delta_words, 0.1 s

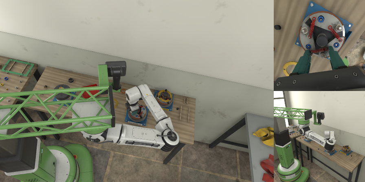R 90 1239 634, 6 100 5, 43 2 -90, 50. Base. Camera 1313, 8 84 54, 100 -10 0

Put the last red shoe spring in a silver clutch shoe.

R right 0 tipaway 0 open 15 B500500500
